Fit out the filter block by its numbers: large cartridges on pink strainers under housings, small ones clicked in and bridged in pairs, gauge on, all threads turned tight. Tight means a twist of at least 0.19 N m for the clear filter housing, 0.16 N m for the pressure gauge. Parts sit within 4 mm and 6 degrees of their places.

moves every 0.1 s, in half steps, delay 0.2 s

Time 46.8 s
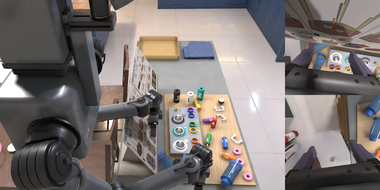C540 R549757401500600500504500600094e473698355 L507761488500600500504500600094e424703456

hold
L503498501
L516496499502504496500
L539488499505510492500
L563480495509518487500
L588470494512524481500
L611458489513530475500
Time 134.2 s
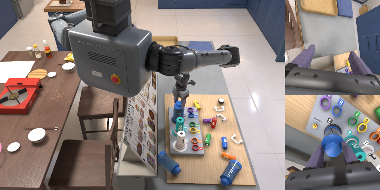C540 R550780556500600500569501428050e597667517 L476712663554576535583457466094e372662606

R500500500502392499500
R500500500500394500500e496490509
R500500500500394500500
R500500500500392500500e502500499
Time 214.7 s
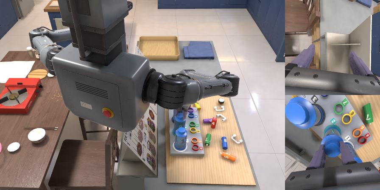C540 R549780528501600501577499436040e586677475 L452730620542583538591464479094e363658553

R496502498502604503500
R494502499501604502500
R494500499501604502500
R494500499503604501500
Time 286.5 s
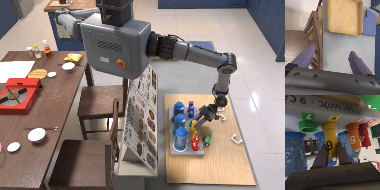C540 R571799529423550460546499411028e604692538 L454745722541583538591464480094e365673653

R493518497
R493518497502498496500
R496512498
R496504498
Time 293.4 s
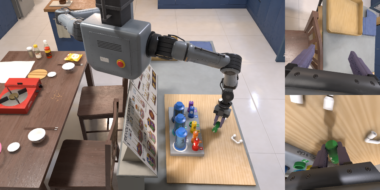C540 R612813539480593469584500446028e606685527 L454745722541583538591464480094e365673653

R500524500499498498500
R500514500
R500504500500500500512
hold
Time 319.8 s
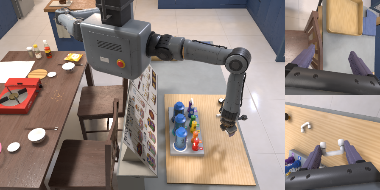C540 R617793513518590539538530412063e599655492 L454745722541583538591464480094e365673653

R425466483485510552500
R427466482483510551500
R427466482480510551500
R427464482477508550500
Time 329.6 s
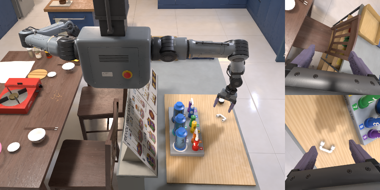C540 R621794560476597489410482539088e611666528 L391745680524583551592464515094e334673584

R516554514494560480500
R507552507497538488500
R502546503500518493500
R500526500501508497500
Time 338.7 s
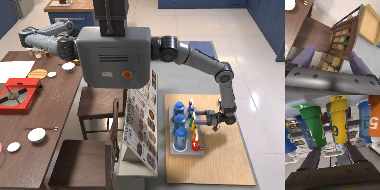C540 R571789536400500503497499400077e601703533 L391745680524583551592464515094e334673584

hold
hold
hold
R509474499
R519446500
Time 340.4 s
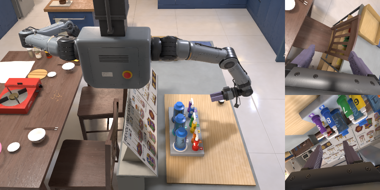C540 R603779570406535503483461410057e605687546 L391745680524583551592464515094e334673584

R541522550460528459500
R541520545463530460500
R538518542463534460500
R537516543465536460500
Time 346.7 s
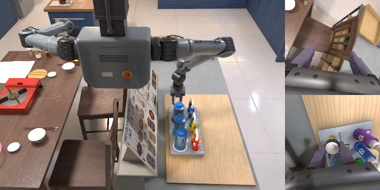C540 R549797578500600501600500496039e604679558 L391745680524583551592464515094e334673584

hold
hold
hold
R498506501
R498510501497500499500
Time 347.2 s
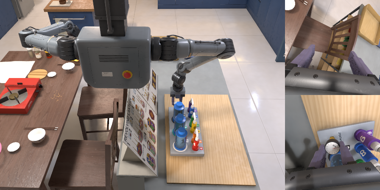C540 R549798578500600501600500496039e604680557 L391745680524583551592464515094e334673584

R498510501
R498508501
R500508500
R502508499
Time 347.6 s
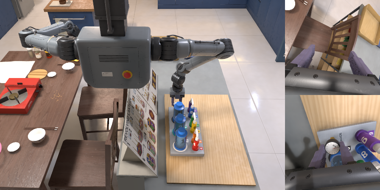C540 R548800578500600499600500496039e603681559 L391745680524583551592464515094e334673584

R500510500
R500510500
R500506500
hold
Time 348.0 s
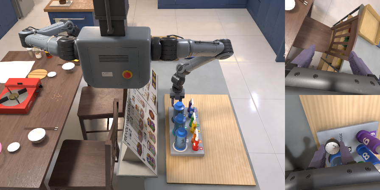C540 R548802578500600500600500496039e603683559 L391745680524583551592464515094e334673584

R500502500
hold
R500502500500506500500
R500502500500532500500
R500502500500562500500
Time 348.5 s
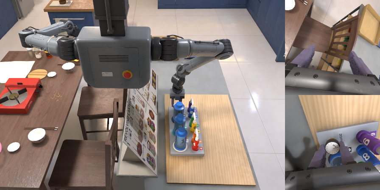C540 R549803578500600499600500496039e602683559 L391745680524583551592464515094e334673584

R500502500500584500500
R498504501502596499500
R498502501502602499500e501504494
R498502501500604500500
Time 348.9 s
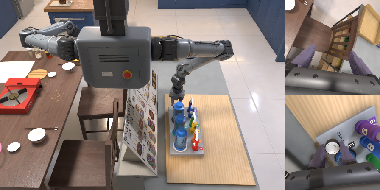C540 R549803578500600499590500457039e603684558 L391745680524583551592464515094e334673584

R498502501500602500500
R498502501500602500500
R498502501500600500500
R498502501500600500500e501504497
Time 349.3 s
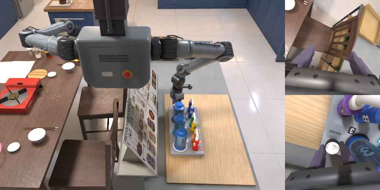C540 R549803578500600500535500406039e603685556 L391745680524583551592464515094e334673584

R498502501500602500500
R498502501502602499500
R498502501502602499500
R499502503503602501500e500502496
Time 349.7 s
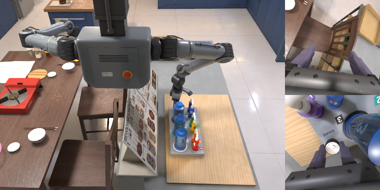C540 R549803578500600500461500408039e603686555 L391745680524583551592464515094e334673584

R499502503503600501500
R499502503502600499500
R499502503502602499500
R499502503502600499500
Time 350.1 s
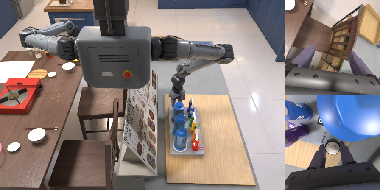C540 R549803578500600500408500461039e603687553 L391745680524583551592464515094e334673584

R499502503500590500500
R499500503500576500500e500502500
R499500503502546499500
hold
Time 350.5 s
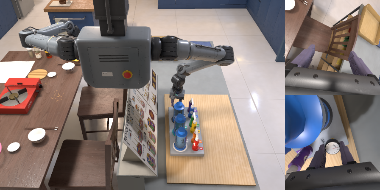C540 R549803578500600500405500532039e604688551 L391745680524583551592464515094e334673584

hold
R499500503500500500500
hold
R499500503500500500511
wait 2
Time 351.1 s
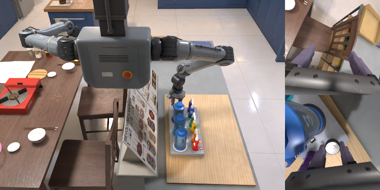C540 R549803578500600500414500551039e604688551 L391745680524583551592464515094e334673584

hold
hold
hold
R502500499500494500500
R502500499500466500500
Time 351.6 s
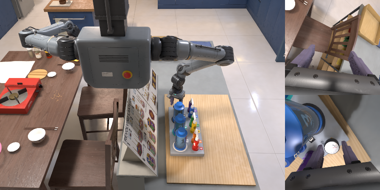C540 R548803578500600500414500551050e604688552 L391745680524583551592464515094e334673584

R500500500500436500500
R499500498500414500500
R499500498500402500500e499492510
R500500500500398500500
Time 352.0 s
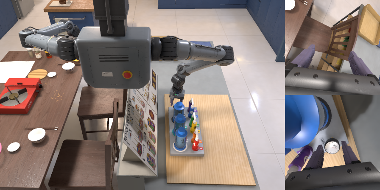C540 R549803578500600500402500520050e604688552 L391745680524583551592464515094e334673584

R501500502500396500500
R502502499499396498500
R499500498499396498500
R500500500500396500500
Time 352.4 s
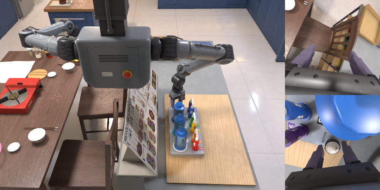C540 R549803578500600500416500445050e604687553 L391745680524583551592464515094e334673584

R500500500500396500500e499492510
R500500500500398500500
R498500501500398500500
R500500500500396500500
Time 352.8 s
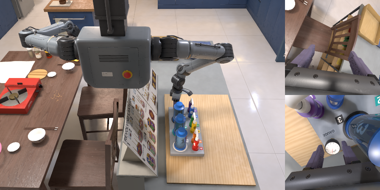C540 R549803578500600500480500402050e603686555 L391745680524583551592464515094e334673584

R500500500500396500500e499492510
R500500500500396500500
R501500502500396500500
R502500499500398500500
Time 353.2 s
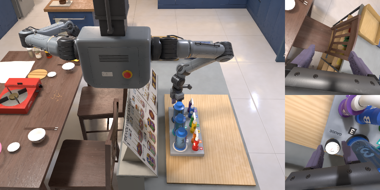C540 R549803578500600500555500416050e603685556 L391745680524583551592464515094e334673584

R500500500500398500500e499492513
R500500500500396500500
R498500501500398500482
R499500498498408501500
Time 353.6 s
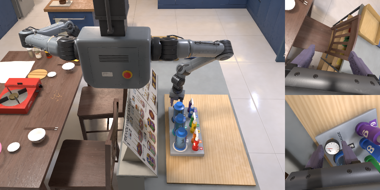C540 R549803578500600500598500480050e603684558 L391745680524583551592464515094e334673584

R500500500500428500500
R501500502500486500500
R500500500500548500500e500500500
R500500500500584500500
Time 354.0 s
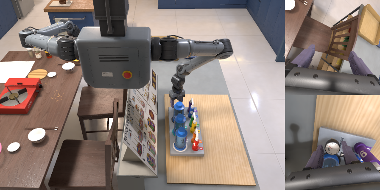C540 R549803578500600500593500537050e602683560 L391745680524583551592464515094e334673584

R500500500500598500500
R499500498500602500500
R499500498500604500492
R499500498500604500500e500504496
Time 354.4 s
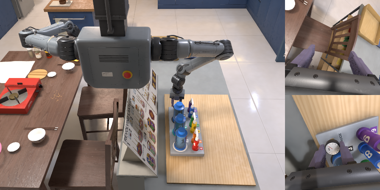C540 R549803578500600500597500475039e603683559 L391745680524583551592464515094e334673584

R499500498500604500500
R497500499500604500500
R497500499500604500500
R497500499500604500500
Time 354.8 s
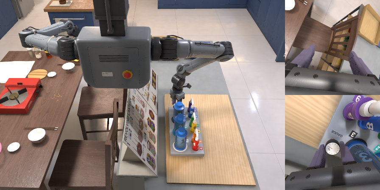C540 R549803578500600500550500414039e603685557 L391745680524583551592464515094e334673584

R497500499500604500500e501502497
R497500502500604500500
R497500502501604502500
R497500502501604502500
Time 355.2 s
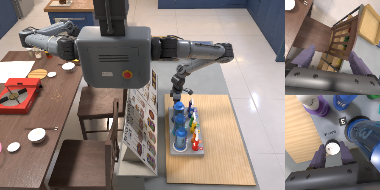C540 R549803578501600500474500403039e603686555 L391745680524583551592464515094e334673584

R497500502501602502500
R498500504500604500500e501504497
R498500504500604500500
R498500504501604502500
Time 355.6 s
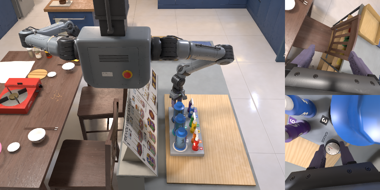C540 R549803577500600500414500450039e603687553 L391745680524583551592464515094e334673584

R499500503503602501500
R500500504502592499500e501500497
R500500504500578500500
R500500504500546500500
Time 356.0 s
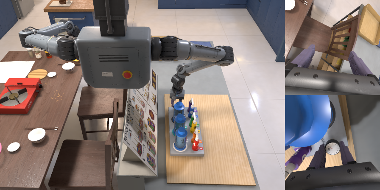C540 R549803577500600500403500524039e604688551 L391745680524583551592464515094e334673584

R500500504502516499500
hold
hold
R502500503502500499511
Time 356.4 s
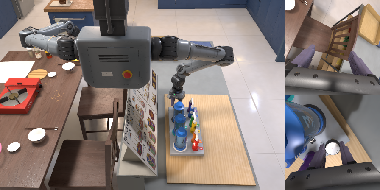C540 R548803577500600500414500551039e603689551 L391745680524583551592464515094e334673584

hold
hold
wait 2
R499500498
R499500498500494500500
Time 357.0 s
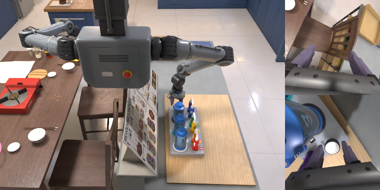C540 R549803578500600500414500551050e603689551 L391745680524583551592464515094e334673584

R500500500500466500500
R500500500500436500500
R500500500500414500500
R500500500498402501500e500492512
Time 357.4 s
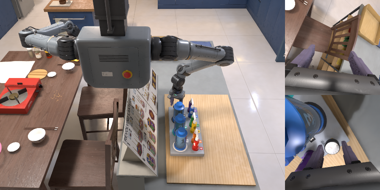C540 R549803578500600500409500541050e603688551 L391745680524583551592464515094e334673584

R500500500500398500500
R501500502500396500500
R501500497500396500500
R500500500500396500500
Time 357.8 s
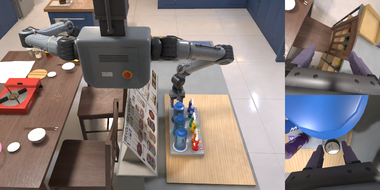C540 R549803578500600500404500472050e603687553 L391745680524583551592464515094e334673584

R500500500500396500500e499492513
R500500500500398500500
R501498502500396500500
R499500498500396500500
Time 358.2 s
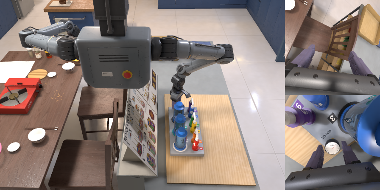C540 R549803578500600500452500412050e603686554 L391745680524583551592464515094e334673584

R498500501500396500500
R500500500500398500500e498494511
R500500500500398500500
R500500500500396500500
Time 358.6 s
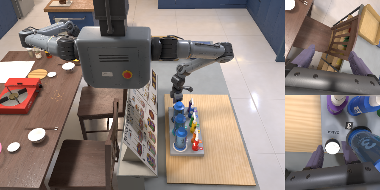C540 R549803578500600500528500404050e603686556 L391745680524583551592464515094e334673584

R500500500500396500500
R500500500500396500500e499490513
R500500500500396500500
R501500502500398500482
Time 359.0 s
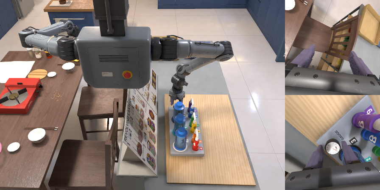C540 R548803578500600500588500452050e603684558 L391745680524583551592464515094e334673584

R502500499500408500500
R500500500500428500500
R500500500500488500500
R500500500500548500500e501502497
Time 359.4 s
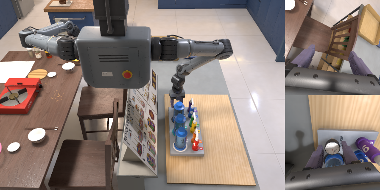C540 R549803578500600500597500525050e602683560 L391745680524583551592464515094e334673584

R502500499500584500500
R500500500500598500500
R499500498500604500492e502506492
R499500498500604500500
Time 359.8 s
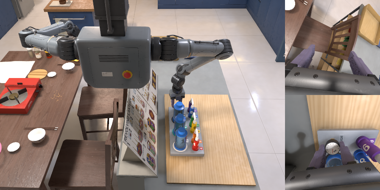C540 R549803578500600500600500504039e602683559 L391745680524583551592464515094e334673584

R499500498500604500500
R499500498500604500500e500504496
R497500499500604500500
R497500499500602500500
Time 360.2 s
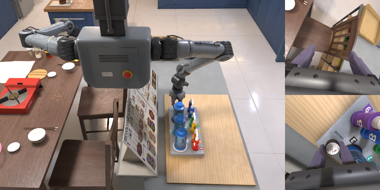C540 R549803578500600500573500432039e603685557 L391745680524583551592464515094e334673584

R497500499500602500500
R498500501500604500500
R498500501500604500500e501502497
R497500502500604500500
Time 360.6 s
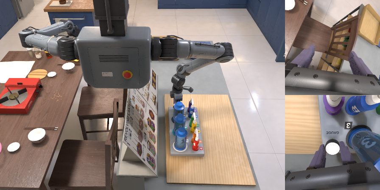C540 R549803578500600500504500400039e603686555 L391745680524583551592464515094e334673584

R497500502500604500500
R497500502503604501500
R498500504503604501500
R498500504502604499500e502502496
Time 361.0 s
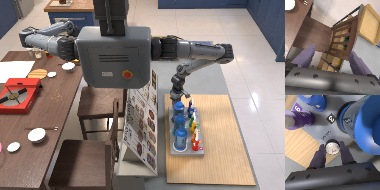C540 R549803578500600499432500427039e603687554 L391745680524583551592464515094e334673584

R499500503502604499500
R499500503502602499500
R499500503502594499500
R500500504500578500500
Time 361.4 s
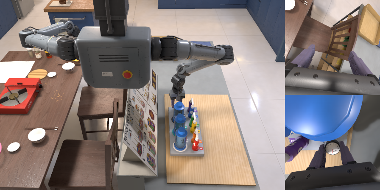C540 R549803577500600500400500496039e603688552 L391745680524583551592464515094e334673584

R500500504500546500500
hold
hold
R500500504502500499500
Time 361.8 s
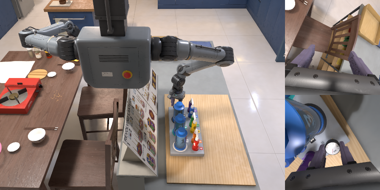C540 R548803577500600499413500550039e604689551 L391745680524583551592464515094e334673584

hold
R502500503502500499511
hold
hold
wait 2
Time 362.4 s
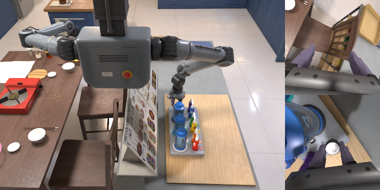C540 R548803577500600500414500551039e604689551 L391745680524583551592464515094e334673584

hold
R499500498500494500500
R499500498500466500500e498496508
R500500500500436500500
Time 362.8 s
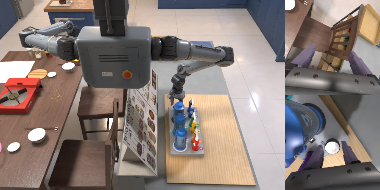C540 R549804578500600500414500551050e604689551 L391745680524583551592464515094e334673584

R500500500500414500500
R500500500500402500500
R500500500500396500500
R500500500499396498500e499494513
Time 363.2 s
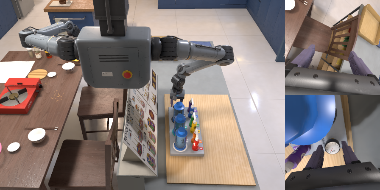C540 R549804578500600500400500501050e604688552 L391745680524583551592464515094e334673584

R500500500499396498500
R501500502500396500500
R500500500500396500500
R500500500500396500500e499494510
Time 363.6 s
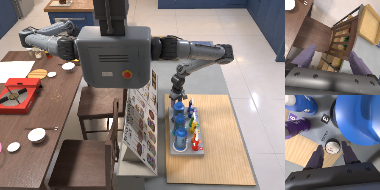C540 R549803578500600500429500430050e603687554 L391745680524583551592464515094e334673584

R498500501500396500500
R500500500500398500500
R501500497500398500500
R500500500500396500500e499492510
